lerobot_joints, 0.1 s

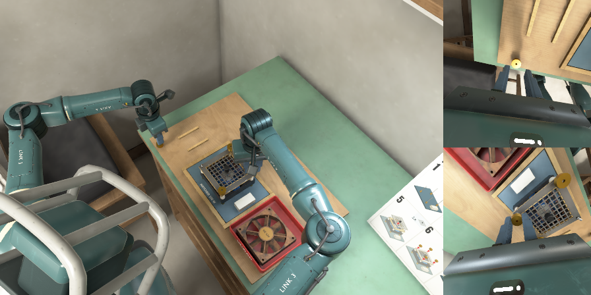R joints 93 17 -89 76 -87 92 -159, 522 -56 927, -1 0 -100, -61 79 1, 22. L joints 91 51 -96 93 -90 84 17, 499 275 875, 1 0 -100, -42 -91 0, 31. Torso joints 335. Base. Camera 39 -272 1854, 45 30 -84, 51 -86 -3
{"right_j1.pos": 92.7, "right_j2.pos": 17.4, "right_j3.pos": -89.3, "right_j4.pos": 76.2, "right_j5.pos": -87.2, "right_j6.pos": 92.2, "right_j7.pos": -158.7, "right_grip.pos": 20, "left_j1.pos": 90.6, "left_j2.pos": 51.1, "left_j3.pos": -95.6, "left_j4.pos": 92.6, "left_j5.pos": -90.1, "left_j6.pos": 84.4, "left_j7.pos": 16.9, "left_grip.pos": 28, "t1.pos": 334.5, "forward.pos": 0.0, "left.pos": 0.0, "turn_left.pos": 0.0}

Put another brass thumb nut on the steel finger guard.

{"right_j1.pos": 92.1, "right_j2.pos": 17.5, "right_j3.pos": -89.7, "right_j4.pos": 76.4, "right_j5.pos": -87.7, "right_j6.pos": 91.5, "right_j7.pos": -158.7, "right_grip.pos": 16, "left_j1.pos": 90.6, "left_j2.pos": 51.1, "left_j3.pos": -95.6, "left_j4.pos": 92.6, "left_j5.pos": -90.1, "left_j6.pos": 84.4, "left_j7.pos": 16.9, "left_grip.pos": 28, "t1.pos": 334.5, "forward.pos": -0.2, "left.pos": 0.0, "turn_left.pos": 0.0}
